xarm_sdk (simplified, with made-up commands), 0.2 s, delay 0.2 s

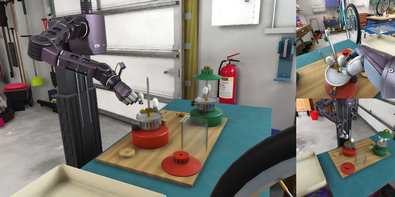R 552 -315 1010, 53 47 -70, 67 -74 0, 6, tips 14 26 104, 13 52 106, 6 37 55, -8 36 48, -18 35 44. Base. Camera 1009 -1092 1281, -46 85 -28, 88 46 -4
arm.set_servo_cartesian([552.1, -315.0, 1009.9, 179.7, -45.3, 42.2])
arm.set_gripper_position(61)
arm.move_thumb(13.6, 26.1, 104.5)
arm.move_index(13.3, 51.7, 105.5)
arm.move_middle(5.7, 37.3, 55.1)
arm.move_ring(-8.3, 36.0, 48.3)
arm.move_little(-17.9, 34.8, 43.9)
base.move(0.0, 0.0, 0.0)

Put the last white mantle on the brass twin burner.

arm.set_servo_cartesian([560.3, -322.4, 999.2, 179.8, -45.3, 41.3])
arm.set_gripper_position(0)
arm.move_thumb(13.6, 31.8, 103.5)
arm.move_index(13.8, 44.7, 103.6)
arm.move_middle(5.7, 37.4, 54.8)
arm.move_ring(-8.3, 35.5, 47.7)
arm.move_little(-18.1, 35.0, 43.9)
